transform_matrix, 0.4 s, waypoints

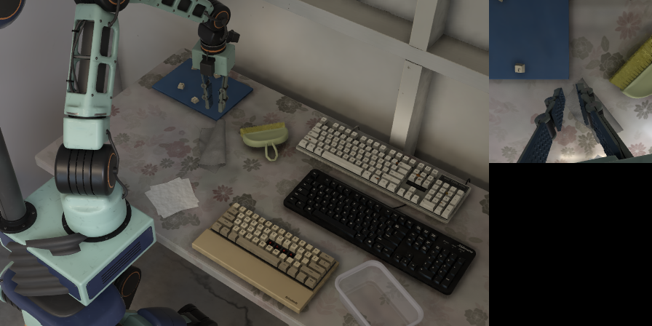R 530 72 78, 1 1 -100, 26 -97 -1, 23. Base. Camera -599 -873 1332, 56 42 -71, 60 -80 0
matrix: 0.965 0.261 0.013 0.530 0.261 -0.965 0.009 0.072 0.015 -0.006 -1.000 0.078; gripper: 0.023
base: 0.000 0.000 0.000

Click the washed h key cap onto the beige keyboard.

matrix: 0.939 0.344 0.028 0.621 0.343 -0.939 0.016 0.193 0.032 -0.005 -0.999 0.075
